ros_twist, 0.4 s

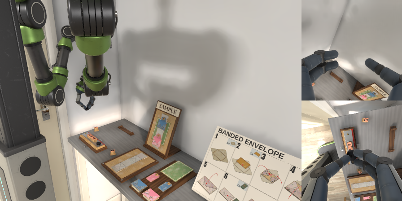R 359 299 220, 4 2 -100, 98 -20 4, 7, tips 0 -12 144, 12 12 146, -12 11 146. L 550 325 516, 83 6 -56, 33 -86 40, 51, tips 0 34 131, 12 -33 133, -12 -33 133. Base. Camera -319 -789 727, 70 62 -36, 66 -75 0

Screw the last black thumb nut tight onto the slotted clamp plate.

right_twist: {linear: {x: 0.001, y: 0.026, z: -0.024}, angular: {x: -0.04, y: 0.06, z: -0.01}}
right_gripper: {position: 0.000}
right_thumb: {thumb_x: 0.000, thumb_y: 0.000, thumb_z: 0.000}
right_index: {index_x: 0.000, index_y: 0.000, index_z: 0.000}
right_middle: {middle_x: 0.000, middle_y: 0.000, middle_z: 0.000}
left_twist: {linear: {x: -0.001, y: -0.001, z: 0.001}, angular: {x: 0.00, y: 0.00, z: 0.00}}
left_gripper: {position: 0.050}
left_thumb: {thumb_x: 0.000, thumb_y: 0.000, thumb_z: 0.000}
left_index: {index_x: 0.000, index_y: 0.000, index_z: 0.000}
left_middle: {middle_x: 0.000, middle_y: 0.000, middle_z: 0.000}
cmd_vel: {linear: {x: 0.000, y: 0.000}, angular: {z: 0.000}}
